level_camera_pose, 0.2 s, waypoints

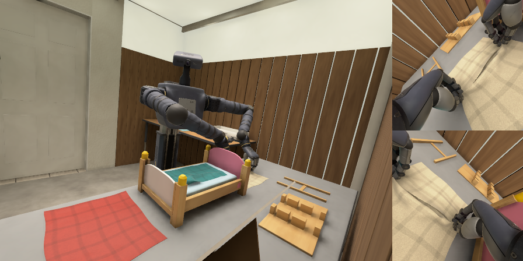R 239 369 904, 0 100 0, 78 0 -62, 2, tips 16 47 122, 22 60 128, 4 68 124, -12 57 122, -28 58 109. L 375 368 1047, 3 100 -6, -47 7 88, 0, tips 16 -40 123, 21 -53 125, 4 -53 125, -12 -48 122, -27 -50 110. Base. Camera 390, 2 16 99, 99 -13 0
R560592476500600500578500438002t500500500i500500500m500500500r500500500l500500500 L594592512503600494453507588000t500500500i500500500m500500500r500500500l500500500 B500500500

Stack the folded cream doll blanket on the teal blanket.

R560587476500600500578500438000t501512495i497482493m500499499r500501500 L594587512503600494453507588000t501486495i499510497m500506497r500501500l500501500
